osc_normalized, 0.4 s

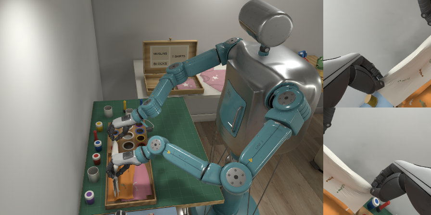R 651 -13 927, 34 0 -94, 94 0 34, 1, tips 15 41 123, 21 56 124, 4 57 124. L 650 186 925, 33 0 -94, -94 0 -33, 1, tips 15 -39 124, 21 -55 125, 4 -56 125. Base. Camera 598 814 1696, -15 -80 -59, -99 15 4

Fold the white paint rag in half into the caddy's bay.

[-0.041, -0.003, -0.090, 0.000, 0.000, 0.000, 1.00, 0.000, 0.000, 0.000, 0.000, 0.000, 0.000, 0.000, 0.000, 0.000, -0.044, 0.000, -0.090, 0.000, 0.000, 0.000, 1.00, 0.000, 0.000, 0.000, 0.000, 0.000, 0.000, 0.000, 0.000, 0.000, 0.000, 0.000, 0.000]
